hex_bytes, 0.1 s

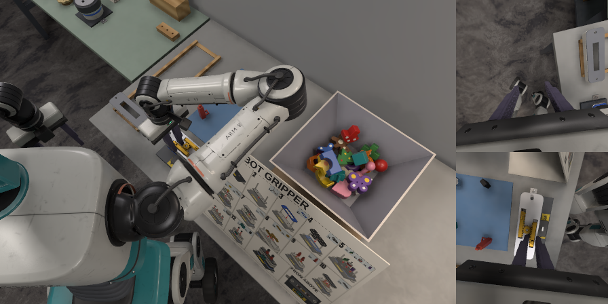R -211 804 408, 0 100 0, -68 0 -74, 18. L -537 781 390, 0 100 0, 73 0 69, 70. Base. Camera 900, -6 90 42, 100 7 0

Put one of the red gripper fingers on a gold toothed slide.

8007F278D7FF80080EDB7800800800800800800747800800800
